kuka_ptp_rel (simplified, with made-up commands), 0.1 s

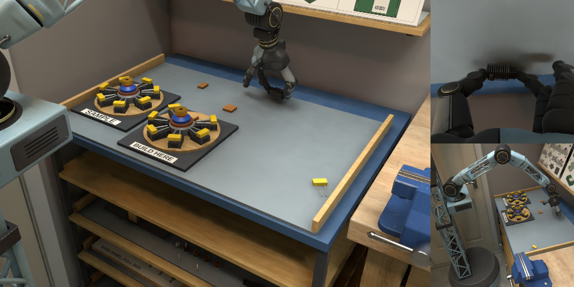R joints 24 57 6 79 -7 26 -88, 884 -309 60, 30 -9 -95, 31 95 0, 58, tips 0 -42 176, 30 107 170, 0 39 178, -30 107 170. Torso joints 658. Camera -413 -760 718, 75 39 -54, 46 -89 0

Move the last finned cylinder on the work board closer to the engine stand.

PTP_REL {A1 1.83, A2 -0.88, A3 1.65, A4 1.09, A5 -0.70, A6 0.27, A7 -2.95}
GRIP(43.8)
SET_index({index_x 0.0, index_y -2.4, index_z 1.4})
SET_ring({ring_x 0.0, ring_y -2.4, ring_z 1.4})
